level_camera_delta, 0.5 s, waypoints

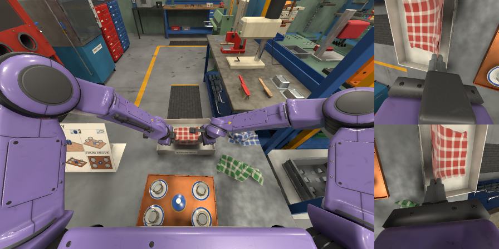R 77 588 384, -24 92 31, -14 -35 93, 3. L -83 588 382, 21 92 32, -12 35 -93, 3. Base. Head 0 50. Camera 1541, 0 77 64, 100 0 0

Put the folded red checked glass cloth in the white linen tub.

R499554614484500500502 L499553614483500500497 B500500500
